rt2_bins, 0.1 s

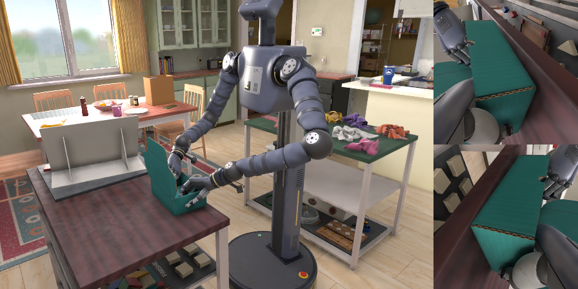R 552 -44 852, 78 -4 -62, 3 100 -2, 4, tips 11 42 123, 20 61 124, 3 61 126, -13 62 122, -27 61 109. L 525 169 852, 77 11 -62, -13 99 2, 3, tips 9 -38 124, 24 -56 125, 4 -57 125, -13 -58 122, -28 -57 109. Base. Camera 902 1135 1468, -44 -83 -34, -88 47 -2

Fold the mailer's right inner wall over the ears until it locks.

0 128 139 128 128 127 126 253 128 128 128 128 128 128 128 128 128 128 128 128 128 128 128 130 140 128 127 129 126 255 128 128 128 128 128 128 128 128 128 128 128 128 128 128 128 128 128 128
